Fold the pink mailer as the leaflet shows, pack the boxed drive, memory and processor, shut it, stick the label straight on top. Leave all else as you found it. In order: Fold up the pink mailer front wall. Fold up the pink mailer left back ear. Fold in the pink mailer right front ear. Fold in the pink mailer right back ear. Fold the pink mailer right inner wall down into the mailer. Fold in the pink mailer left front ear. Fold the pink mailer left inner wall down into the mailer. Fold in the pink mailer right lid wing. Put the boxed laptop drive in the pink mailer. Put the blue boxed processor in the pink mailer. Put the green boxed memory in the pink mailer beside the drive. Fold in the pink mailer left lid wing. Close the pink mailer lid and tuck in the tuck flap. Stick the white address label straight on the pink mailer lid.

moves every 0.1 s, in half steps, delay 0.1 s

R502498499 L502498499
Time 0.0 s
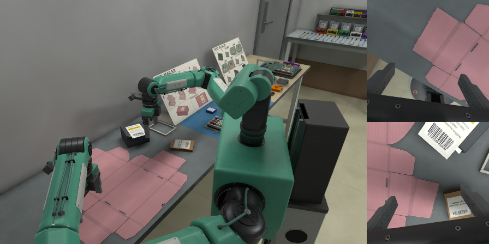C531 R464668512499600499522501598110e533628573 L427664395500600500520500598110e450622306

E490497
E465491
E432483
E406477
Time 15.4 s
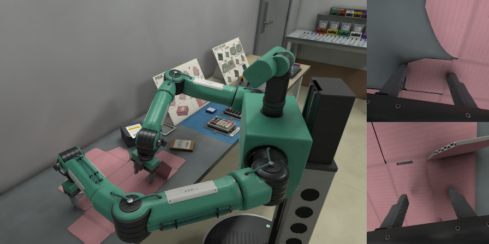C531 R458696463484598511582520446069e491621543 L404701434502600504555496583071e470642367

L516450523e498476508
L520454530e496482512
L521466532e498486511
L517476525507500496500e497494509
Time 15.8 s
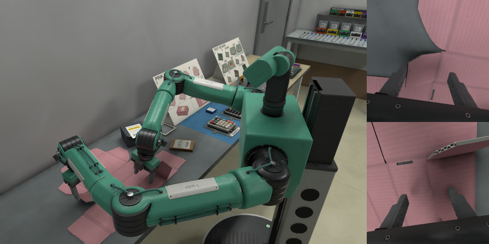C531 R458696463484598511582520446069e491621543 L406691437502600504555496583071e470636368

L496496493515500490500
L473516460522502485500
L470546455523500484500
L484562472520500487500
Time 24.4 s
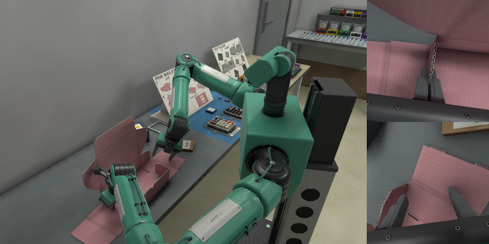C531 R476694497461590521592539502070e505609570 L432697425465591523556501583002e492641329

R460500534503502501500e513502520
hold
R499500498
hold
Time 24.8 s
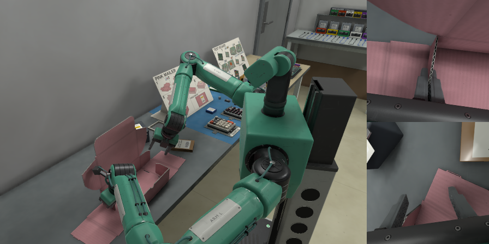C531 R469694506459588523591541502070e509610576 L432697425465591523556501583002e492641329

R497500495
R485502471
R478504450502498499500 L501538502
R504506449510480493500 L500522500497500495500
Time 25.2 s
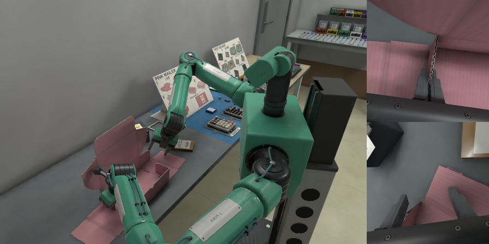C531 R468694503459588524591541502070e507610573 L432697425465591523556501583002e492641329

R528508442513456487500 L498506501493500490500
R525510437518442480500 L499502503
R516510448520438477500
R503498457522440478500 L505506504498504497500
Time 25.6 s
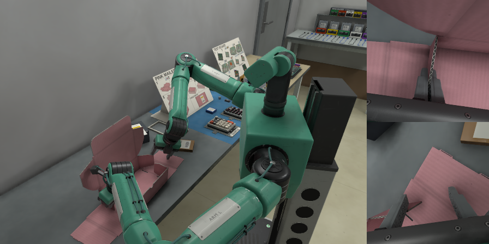C531 R472694493461589523590532528070e502608564 L432696424467592521555500584002e491640330

R488492460521442481500e487484458
R468496464519442482500e488488460
R453500469519444485500
R442506479518452490500 L505518504498500501500
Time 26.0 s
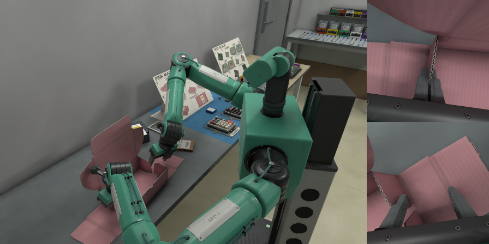C531 R469694484465591521572512568070e499605555 L431696424468592521555500583002e491640330

R437510489516464494500 L506528506501500504500
R444508499510480501500 L506534506501502504500
R457506507506494506500 L504538507498504501500
R477504508503500505500 L504540507
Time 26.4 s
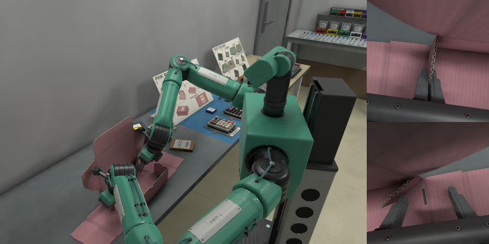C531 R456695481463590522551500586070e497607550 L432697424464591522554501584002e492641329

R498502504500500500500
R531502503493500490500
R559500506489502481500
R566498523487502477500
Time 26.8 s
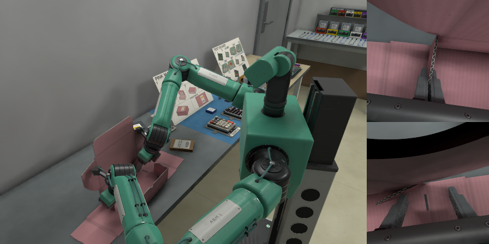C531 R456695481464591521550500586070e497607551 L432697424464591522554501584002e492641329

R561496541487500477500
R557492553487500477500
R551488550487500480500e540502574
R530490530492500488500
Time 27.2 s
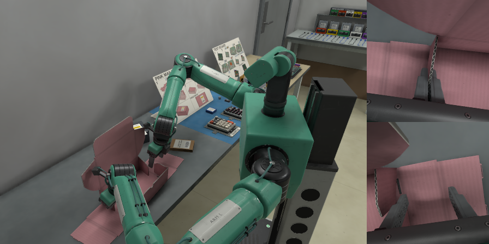C531 R470694489480597512551500586070e503609566 L432697424464591522554501584002e492641329

R509496510
hold
hold
hold
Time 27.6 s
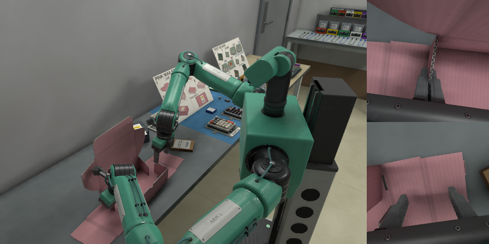C531 R474693493485598509551500586070e506608571 L432697424464591522554501584002e492641329

hold
R497500502
hold
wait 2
R535496544490498485460 L504534507
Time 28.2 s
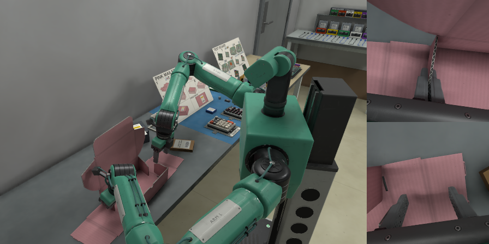C531 R474693493485598509551500586070e506608571 L432697424464591522554501584002e492641329

R567494585481496472460 L504530507
R572502596485496478460 L504528507500504500500
R562514581493498490460e574522581 L504528507502504499500
R535530541499500496476e533518538 L503528505503502498500
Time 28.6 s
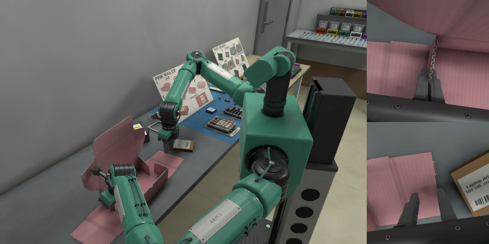C531 R483693505496600500549502587031e519613589 L432697424464591523554501584002e492641328

R509540506501500497500e495520503 L503528505505502497500
R493530486e479514487 L502528503507504496500
R488510479500500500500e480502485 L502528503508504497500
R489494481498500501500e487496487 L503528505505504497500
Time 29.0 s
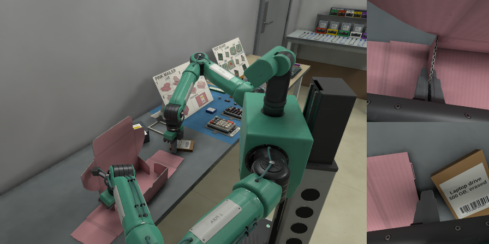C531 R489700511499600499549501587000e522617593 L432697424465590524554498584002e493642328

R492486484495500503500e498496497 L503528505
R489474481488500508500e509496506
R486462476484500508500e516494513
R484458472479500512500
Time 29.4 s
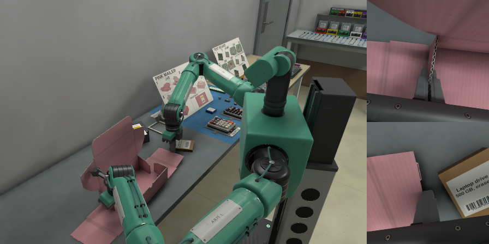C531 R487697509497600496549505587000e522616592 L432697424465590524554498584002e493642328

R480462467476498514500
R478472460474498515500 L503528505503504498500
R474484455474500515500 L503528505500504500500
R473496453477500513500 L503528505498504501500
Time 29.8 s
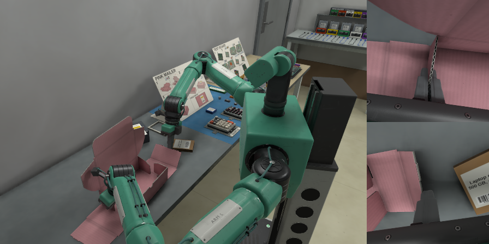C531 R484688502489597480548523585000e525616596 L432697424465591524554499584002e493642328

R476506454482500510500 L503528505497504502500
R480514463489500505500e479514487
R488524475e479510487
R496540491e486518493
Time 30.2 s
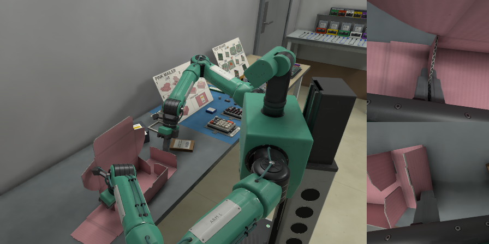C531 R478689493482593468546537581000e522620594 L432697424464591522554501584002e492642328

R501548502e493524500
hold
R499498498
R494476487502500499500
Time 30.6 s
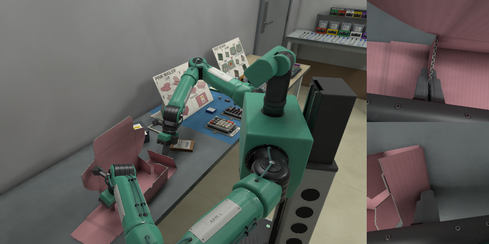C531 R478696492482593467546537581000e520623594 L432697424464591522554501584002e492641328

R489462481503500498500
R488460475505500497500
R485462471
R483466468
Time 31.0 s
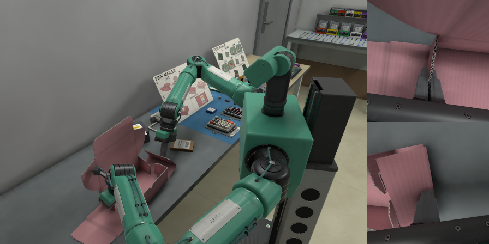C531 R476690489483594470546535582000e518619590 L432697424464591522554501584002e492641329

R483470468
R488482479
hold
hold
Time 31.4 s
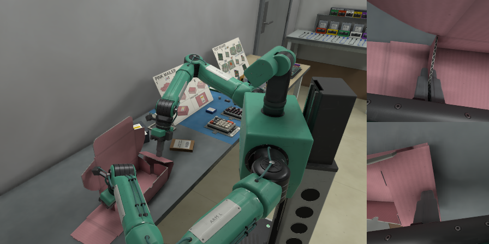C531 R473684483483594470546534582000e514616585 L432697424464591522554501584002e492641329

hold
R500500500
hold
hold
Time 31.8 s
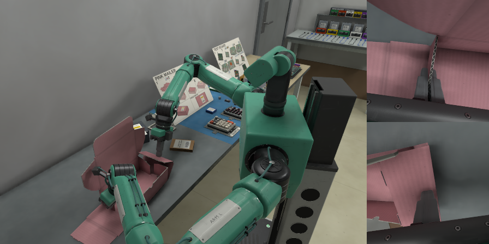C531 R473684483483594470546534582000e514616585 L432697424464591522554501584002e492641329

hold
R492500484506498498540e482486473 L501516502496502493500
R482500469511498495540 L499504498493500486500
R478500460514500493540 L499500498
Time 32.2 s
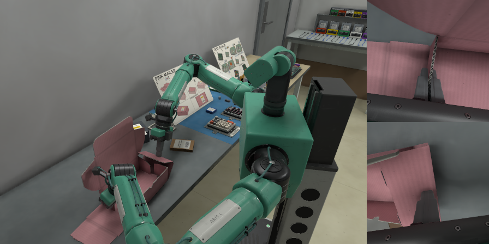C531 R472683482484594471546533582006e512614583 L432696424464591522554501584002e492641329

R478506460514500493520
R478510460513500494500
R477522462511500495500
R478542471519500499500
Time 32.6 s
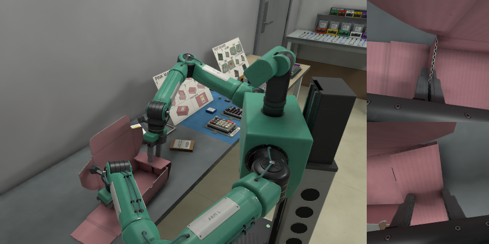C531 R468681475490598483548520585048e504610569 L431696424469593520554500584002e490640330

R479562483526502506500
R476574497530502519500
R472576505526500528500e480492439
R496502501496500498500 L497502499500500500500
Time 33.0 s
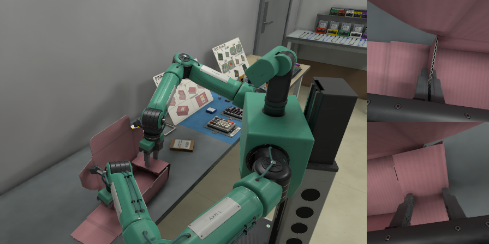C531 R466682472491600501549504587049e499605554 L432696424469593520554500584002e490641331

hold
L497502499
hold
hold
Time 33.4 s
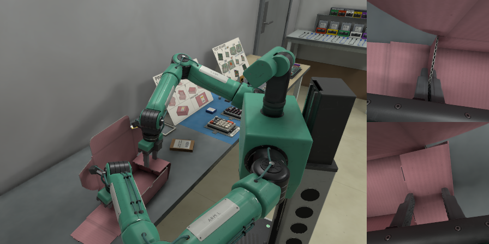C531 R465682471491600503549502587048e499606554 L431696424469593521555500583002e491641330

R502504499498500501500
hold
hold
R507484507482498498500 L497506499
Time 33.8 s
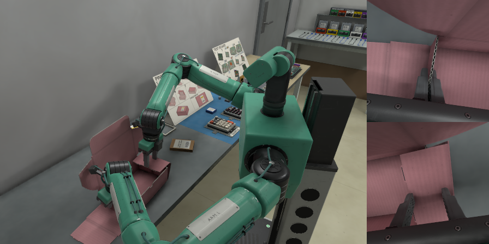C531 R465682471491600503549502587048e499605555 L431696424469593520555500584002e491640330

R514464517464496497500 L498510501
R521450539458498506500 L498510501
R529452553461500517500 L498510501
R536470565468500517500e582520618
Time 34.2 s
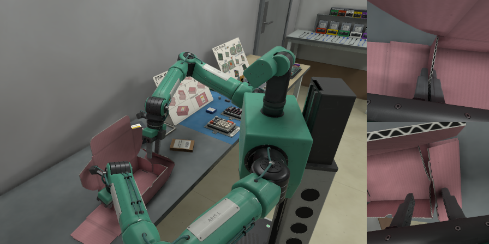C531 R469674477488597478547525585047e506609571 L431696424468592521555500584002e491641330

R539490572476500511500
R541498576481500511500
R538502571482500510500
R524502542489500505500
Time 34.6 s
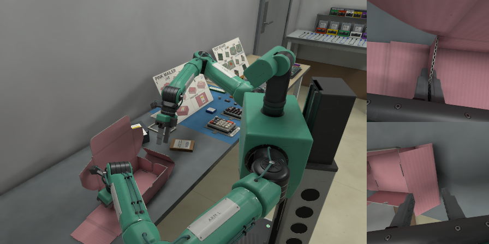C531 R478672493478589461543545578047e525615596 L431696424468592521554500584002e491641330

hold
hold
R499500498
R499504498498500501500
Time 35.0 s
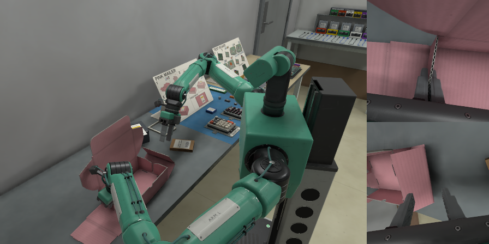C531 R480672496477588458542548577047e533619602 L431696424468592521555500584002e491641330

R494526487486500507500
R486550476473500513500
R483558471470500516500e506562515
R483556468471500517500e502556511
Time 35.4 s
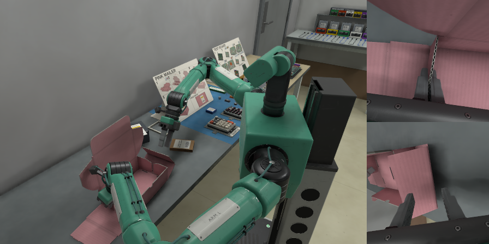C531 R477679493471580447539560570047e533625604 L431696424468592521554500584002e491641330

R486544468479500512500
R488532472
R487520473
R487510473502500499500
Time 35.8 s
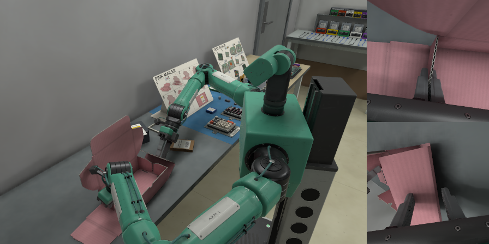C531 R474688486466571438534571562047e531634603 L431696424468592521554500584002e491640330

R487496473506500498500
R487482473511500495500
R484480470519500489500
R482482469526500485500e440448439
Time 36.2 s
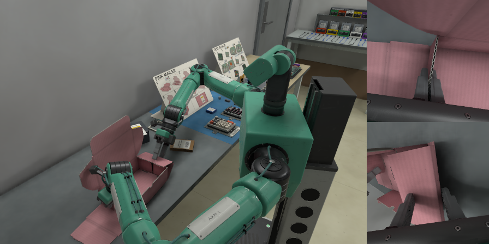C531 R471687481467574441536567565047e524633598 L431696424468593521554500584002e491640330

R482488466528500484500e438442426
R482492466529500485500e441454424
R484500470532500483500e442462418
R488508475532500483500e448466417
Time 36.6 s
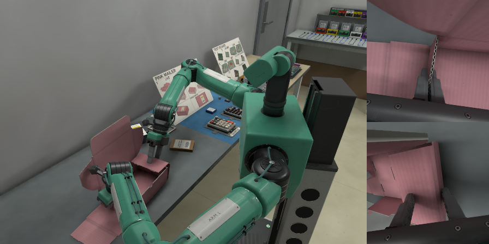C531 R467684473478589461543545578048e511621583 L431696424468592521554500584002e491641330

R493508486519500489500
hold
R501502502500500500500
hold
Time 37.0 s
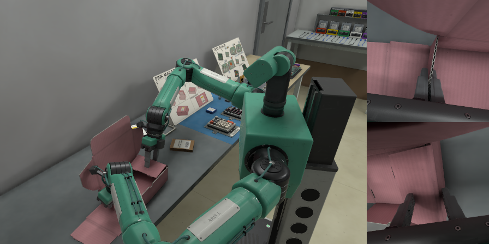C531 R465685470484595472546532583048e504616571 L431696424468592521555500584002e491641330

hold
R498512501515500494500
R497520502529500490500
R493522500535502495500
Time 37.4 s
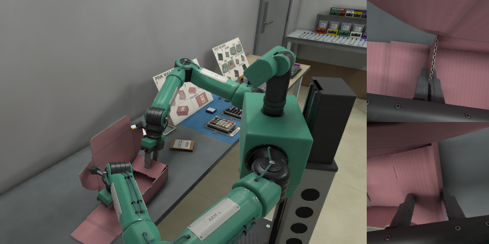C531 R465686471486596477547527584048e502616569 L431696424468592521554500584002e491641330

R489522505536504503500
R486524507533504514500
R482526510530502523500
R485524513526500528500
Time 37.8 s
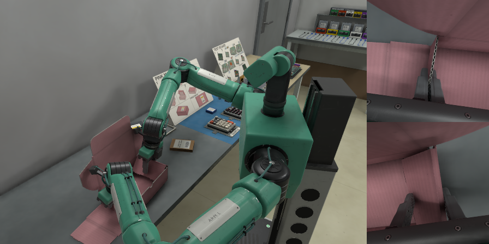C531 R463692471482598506549504587048e497610554 L431696424468592521555500584002e491641330

R487522513522500529500
R494522516526500521500
R501522519531498510500
R503514515522498504500
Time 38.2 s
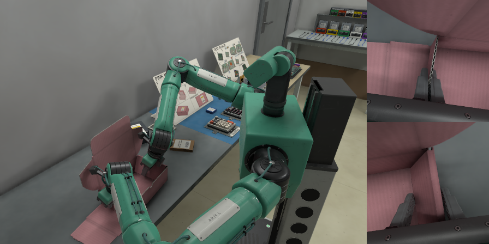C531 R460696474466592522549497587048e495606543 L431696424468592521555500584002e491641330

hold
R502500503502502499500
hold
hold
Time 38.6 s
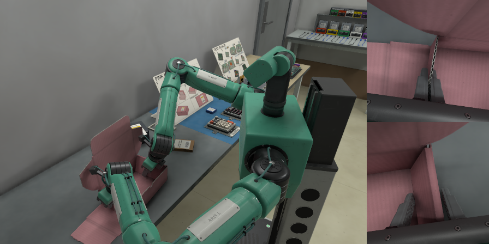C531 R461698476465588531548489587048e494606538 L431696424468592521555500584002e491641330

hold
hold
R503500501
R506500501
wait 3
R503498505500498500461
R503498508498498501500
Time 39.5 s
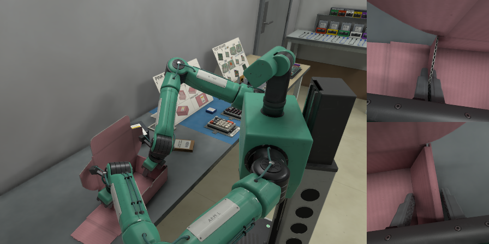C531 R461698475465588531549489587048e494606538 L431696424468592521555500584002e491641330

R502498511493498504500
R500500507490498507500e506496523
R501506504492500506500
R501504504492500506500
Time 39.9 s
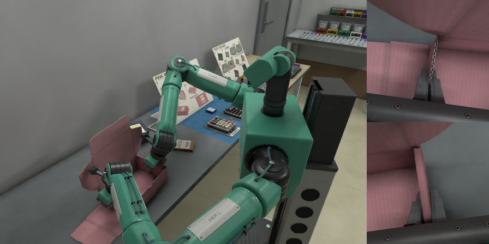C531 R461698476462589524548496588010e495605543 L431696424468592521554500584002e491641330

R503508505497500502500
R503512505
R505518504
R507524503
